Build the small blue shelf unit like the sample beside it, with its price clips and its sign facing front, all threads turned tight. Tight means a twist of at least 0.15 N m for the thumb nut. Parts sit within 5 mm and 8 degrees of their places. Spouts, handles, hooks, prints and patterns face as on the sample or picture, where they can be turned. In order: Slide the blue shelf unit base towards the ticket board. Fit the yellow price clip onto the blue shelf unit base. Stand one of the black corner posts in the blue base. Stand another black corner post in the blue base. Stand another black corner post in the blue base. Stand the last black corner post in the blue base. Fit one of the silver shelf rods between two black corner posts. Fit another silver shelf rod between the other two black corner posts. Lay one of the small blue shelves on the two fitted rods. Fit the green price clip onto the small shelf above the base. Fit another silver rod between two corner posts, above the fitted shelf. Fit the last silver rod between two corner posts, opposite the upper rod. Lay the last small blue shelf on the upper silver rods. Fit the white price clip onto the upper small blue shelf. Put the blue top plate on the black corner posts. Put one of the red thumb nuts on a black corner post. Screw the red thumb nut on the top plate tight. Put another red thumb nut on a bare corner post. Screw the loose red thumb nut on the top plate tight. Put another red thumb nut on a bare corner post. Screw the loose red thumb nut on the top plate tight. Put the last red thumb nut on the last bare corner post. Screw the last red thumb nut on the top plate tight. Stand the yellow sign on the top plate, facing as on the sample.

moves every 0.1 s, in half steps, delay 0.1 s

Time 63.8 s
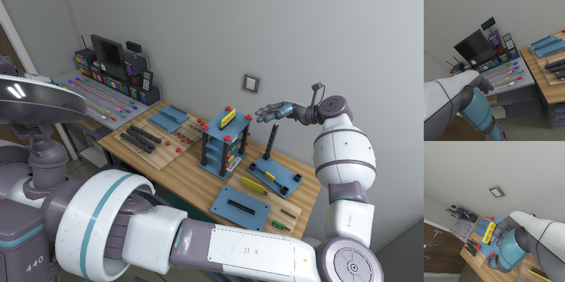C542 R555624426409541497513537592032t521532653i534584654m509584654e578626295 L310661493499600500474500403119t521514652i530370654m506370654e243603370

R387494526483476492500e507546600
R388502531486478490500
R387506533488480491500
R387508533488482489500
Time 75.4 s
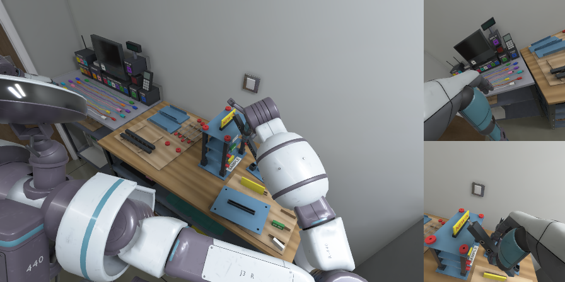C542 R550641416477595523566498575014t521538653i534572654m509573654e573631278 L310661493500600500474500403119t521514652i530370654m506370654e243603370

R608532503522506520500e477536451
R607538507520506521500e483530467
R604540511520506521500e489518479
R603546514518506521500e493514486
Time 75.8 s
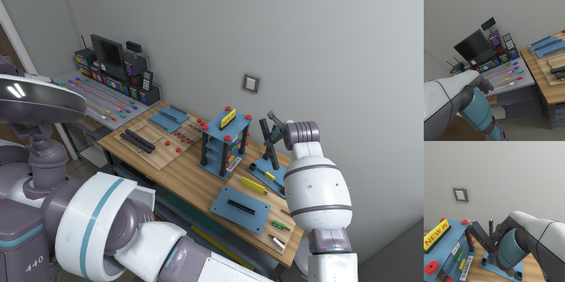C542 R573647417464585537569498572014t521538653i534572654m509573654e569638268 L310661493500600500474500403119t521514652i530370654m506370654e243603370

R603546516518506521500
R603546518520506519500
R601550518520506519500
R601550518518506521500e510502525
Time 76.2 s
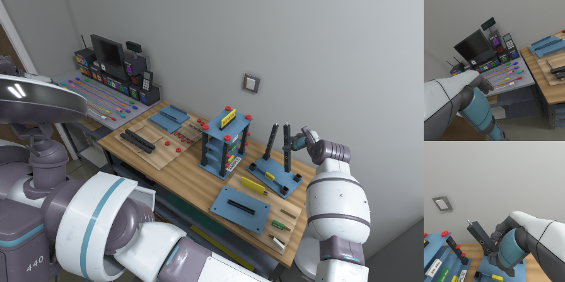C542 R595657421453573549572500569014t521538653i534572654m509573654e568639267 L310661493500600500474500403119t521514652i530370654m506370654e243603370

R598552519518506521500
R596554521518506519500
R580558517515506516500e519478542
R556556514510504511500e515478539
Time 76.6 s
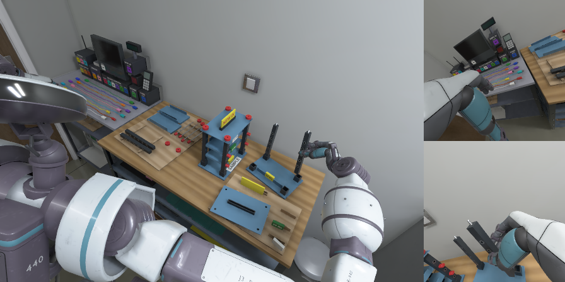C542 R616667424445558560574502567014t521538653i534572654m509573654e571639274 L310661493500600500474500403119t521514652i530370654m506370654e243603370

R529542509505502505500e512482528
R511512507
hold
hold
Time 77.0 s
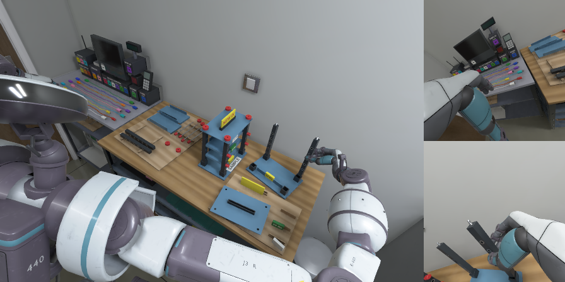C542 R625676426443552563575503566014t521538653i534572654m509573654e574635280 L310661493500600500474500403119t521514652i530370654m506370654e243603370

R498500500
hold
hold
hold
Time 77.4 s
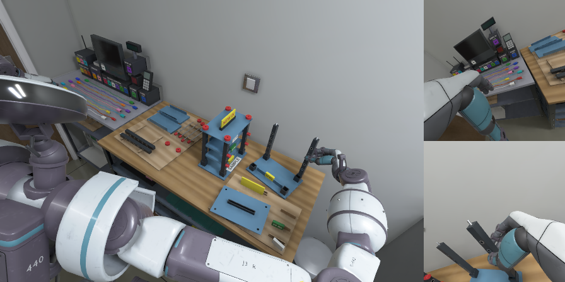C542 R625676426443552564575502566014t521538653i534572654m509573654e573635279 L310661493500600500474500403119t521514652i530370654m506370654e243603370

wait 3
R498498501
hold
hold
R500502500
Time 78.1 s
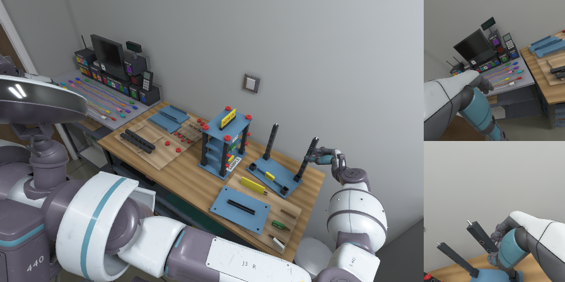C542 R624675427443552563575502566014t521538653i534572654m509573654e573635279 L310661493500600500474500403119t521514652i530370654m506370654e243603370

R500508500503500503500
R500516500505498505500
R500520500
R500520500
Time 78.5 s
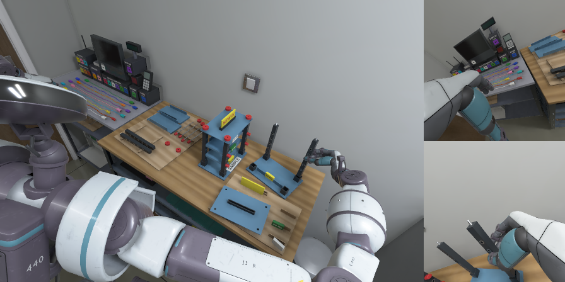C542 R624677426442550564575503566014t521538653i534572654m509573654e574635280 L310661493500600500474500403119t521514652i530370654m506370654e243603370

R500512500
hold
R498500500
hold
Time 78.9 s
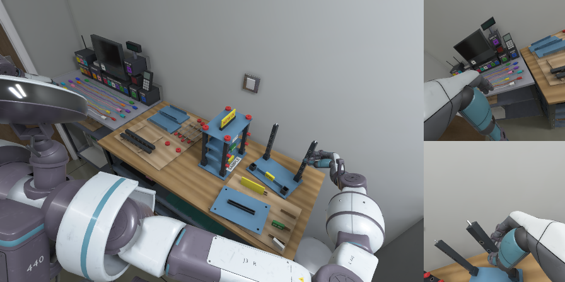C542 R624680427441550564575503566014t521538653i534572654m509573654e574635281 L310661493500600500474500403119t521514652i530370654m506370654e243603370

hold
hold
hold
R500512500
R500524500
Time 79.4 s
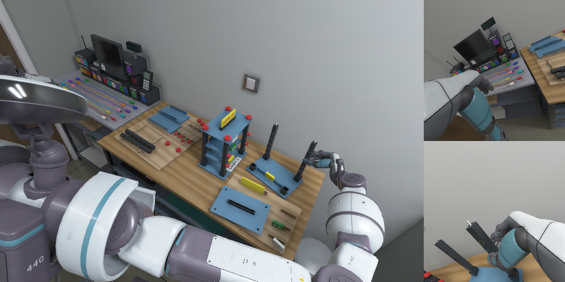C542 R624680426441550564575503566014t521538653i534572654m509573654e574635281 L310661493500600500474500403119t521514652i530370654m506370654e243603370

R500528500
R500526500
R500516498
R500506498
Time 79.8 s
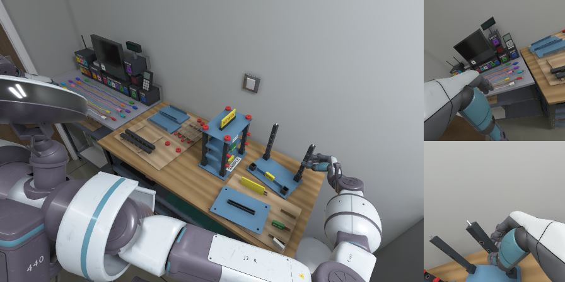C542 R624686427441550564575503566014t521538653i534572654m509573654e574635282 L310661493500600500474500403119t521514652i530370654m506370654e243603370

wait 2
Rt502510498i499495499m500495498
Rt501503499i500498499m500498499
R500500500t500499500i500501500m500501500
hold
Ri500501500m500501500
Rt500499500i500501500m500501500
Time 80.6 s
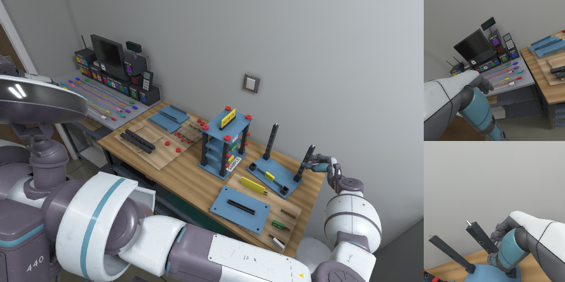C542 R624686426441550564575503566018t521536653i534574654m509574654e574635282 L310661493500600500474500403119t521514652i530370654m506370654e243603370

Rt500497500i500503500m500503500
Rt500493500i500509500m500510500
Ri500510500
Rt501497500
Rt501501500
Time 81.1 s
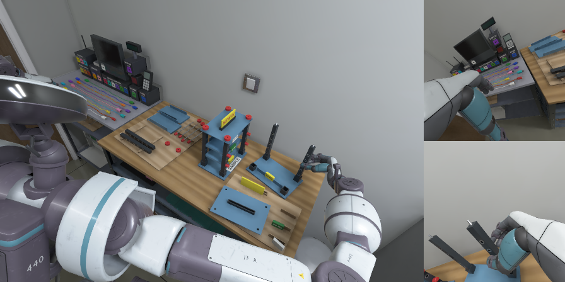C542 R624686426441550564575503566033t520530653i534582654m509583654e574635282 L310661493500600500474500403119t521514652i530370654m506370654e243603370

hold
hold
hold
hold
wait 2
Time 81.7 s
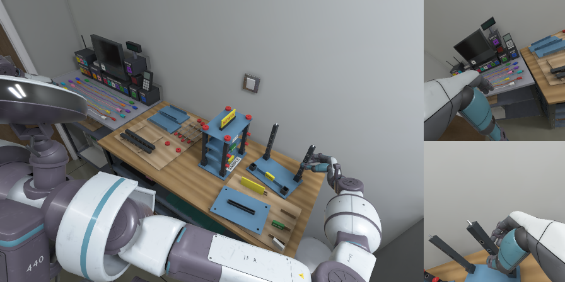C542 R624686426441550564575503566033t521531653i534584654m509585654e574635282 L310661493500600500474500403119t521514652i530370654m506370654e243603370

hold
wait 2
R518492478t500501500
R532484454
R519480437494496499500
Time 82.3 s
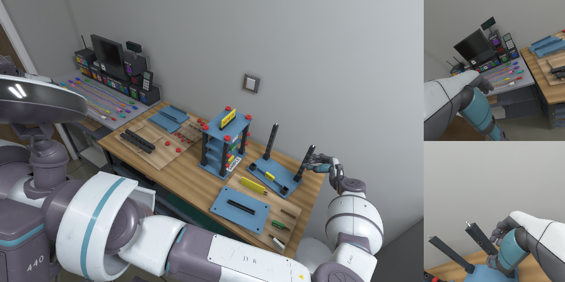C542 R626685423442550564575503566033t521532653i534584654m509585654e574635281 L310661493500600500474500403119t521514652i530370654m506370654e243603370

R490480432488488499500e482518455
R449488438482482498500
R417494451476480496500
R401498460474478496500
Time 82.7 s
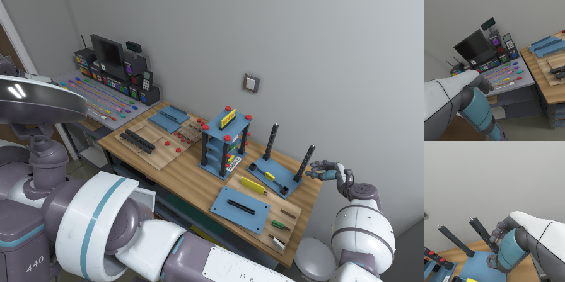C542 R621682410437556554569508572032t521532653i534584654m509585654e570638272 L310661493500600500474500403119t521514652i530370654m506370654e243603370

R397498459474476498500
R397500459474474498500e485496468
R399500459474474498500e488498474
R395500465474476498500e490498481
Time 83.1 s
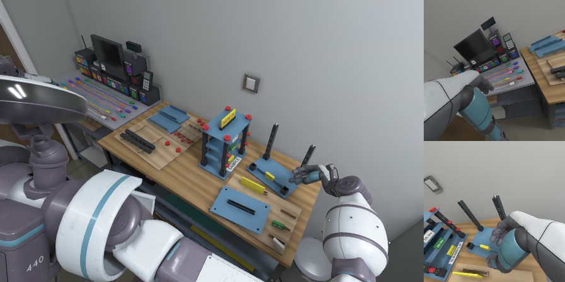C542 R599683400432566531557521579032t521532653i534584654m509585654e566637262 L310661493500600500474500403119t521514652i530370654m506370654e243603370

R394498469474476498500e493492486
R391502474474478496500e496488491
R388506479474478496500e500486498
R386504487475480494500e504490507
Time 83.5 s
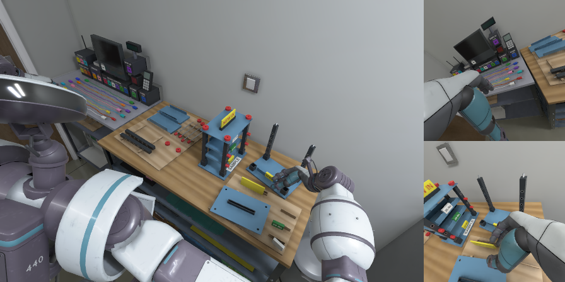C542 R577683392431572508546535582032t521532653i534584654m509585654e564636258 L310661493500600500474500403119t521514652i530370654m506370654e243603370

R384506495475482494500e510488517
R384508503477482492500e516484527
R385510509478484491500e520484536
R387510516480486491500e527484552
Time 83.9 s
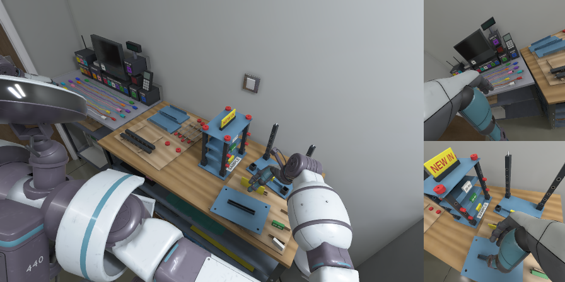C542 R553685390436576487538546580032t521532653i534584654m509585654e566633260 L310661493500600500474500403119t521514652i530370654m506370654e243603370

R388510522480488491500e532482565
R388512529480490489500e534484582
R391510534482492488500
R391512536485492486500
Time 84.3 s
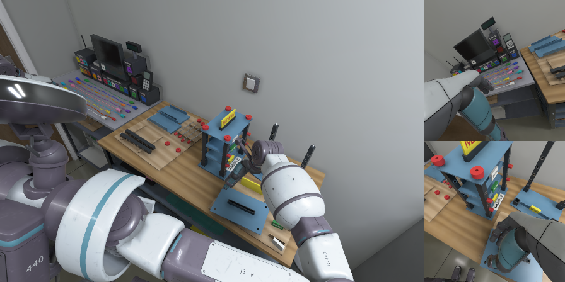C542 R529687394444577470536555575032t521532653i534584654m509585654e572630274 L310661493499600500474500403119t521514652i530370654m506370654e243603370

R391512536487492487500
R391512536487492487500
R391512534487494487500
R391512534487494485500e510478657
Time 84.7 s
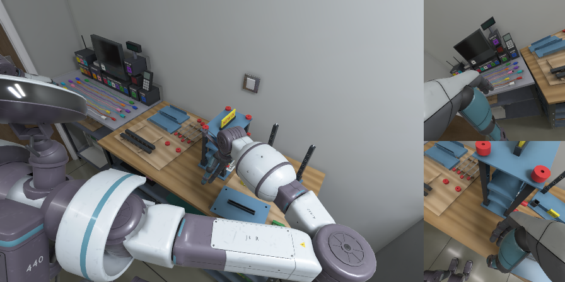C542 R506690401454579459538559571032t521532653i534584654m509585654e578626299 L310661493499600500474500403119t521514652i530370654m506370654e243603370

R391512534489494485500e498476662
R391512536492494484500e484476671
R391514534492494484500e471480674
R391512534492494484500e453480678
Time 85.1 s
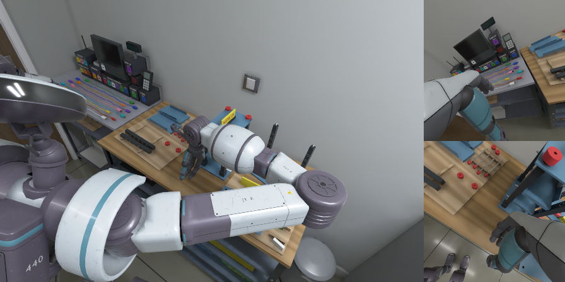C542 R483693408466580451542559569032t521532653i534584654m509585654e578622334 L310661493499600500474500403119t521514652i530370654m506370654e243603370

R391512534492496482500e442482675
R394510538494496482500e424482671
R398512539496496483500e410484660
R400508548498496481500e398484650
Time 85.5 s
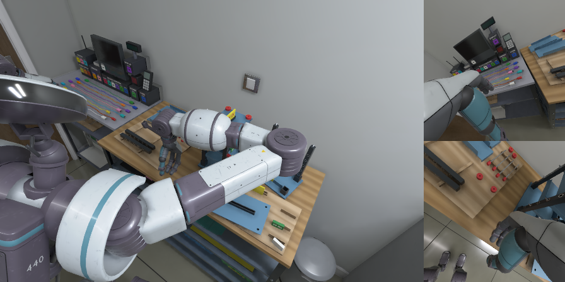C542 R461696415479581446548557567032t521532653i534584654m509585654e565618372 L310661493499600500474499403119t521514652i530370654m506370654e243603370

R402508557501496480500e390484640
R408510566503496480500e381484626
R414508574505496479500e381484609
R423504582507496479500e379480594
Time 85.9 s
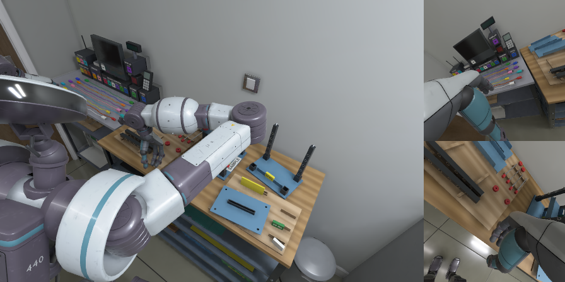C542 R441697428493584446554549568032t521532653i534584654m509585654e542614403 L310661493499600500474500403119t521514652i530370654m506370654e243603370

R429508584507496479500
R437502592511496480500
R444502596513494479500
R452502599515494479500
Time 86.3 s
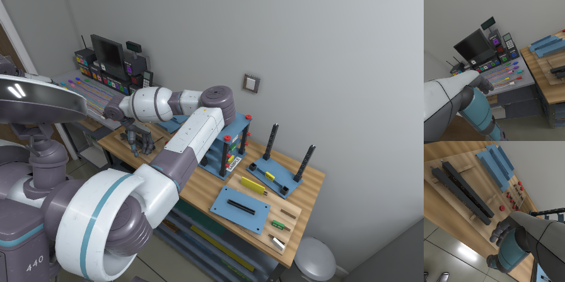C542 R427699447508586450559536572032t521532653i534584654m509585654e516611421 L310661493499600500474500403119t521514652i530370654m506370654e243603370

R455502600515496481500e398486539
R459502601515496481500e402484532
R459500603517494479500e401490528
R459504603517494479500
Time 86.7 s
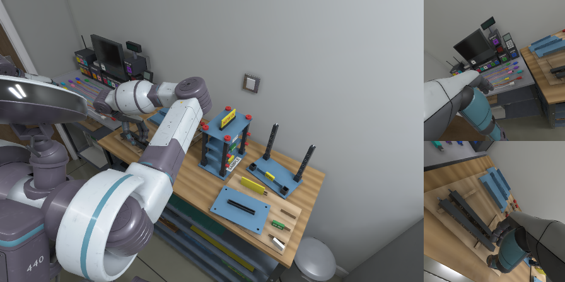C542 R417699469523588459560520577032t521532653i534584654m509585654e493609430 L310661493499600500474500403119t521514652i530370654m506370654e243603370

R461510602517496481500e410540524
R470522583514496485500e438572518
R481532561511496488500e458580513
R494526534e478554507
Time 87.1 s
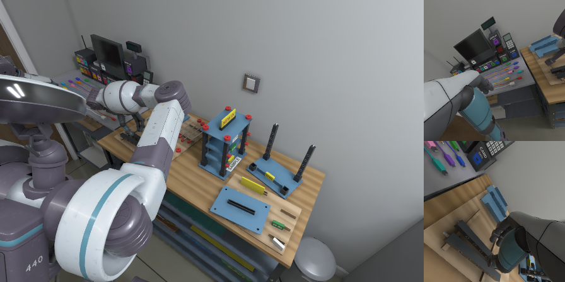C542 R409702489535588468560505580032t521532653i534584654m509585654e474616435 L310661493500600500474500403119t521514652i530370654m506370654e243603370

R502512511e498522501
hold
hold
hold
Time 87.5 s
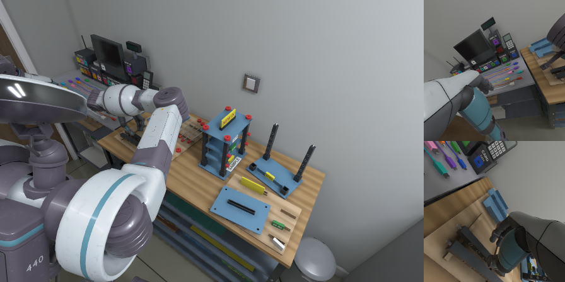C542 R409704491537588470559503580032t521532653i534584654m509585654e472623435 L310661493500600500474500403119t521514652i530370654m506370654e243603370

hold
hold
hold
hold
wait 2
